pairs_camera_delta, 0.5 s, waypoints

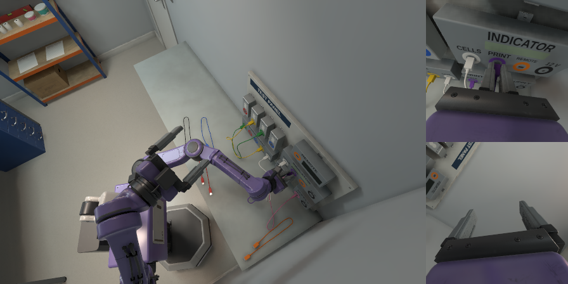R -53 14 506, 63 -65 42, -58 -76 -31, 94. L 346 150 977, 81 -19 55, 48 76 -44, 15. Base. Camera 1235, -12 -45 -89

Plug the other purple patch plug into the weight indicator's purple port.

R: position x=-2 y=+0 z=-1 rotation rx=+0.0 ry=+0.1 rz=-0.1 | L: position x=+13 y=-7 z=+2 rotation rx=+0.2 ry=+0.5 rz=-0.2 grip=-15
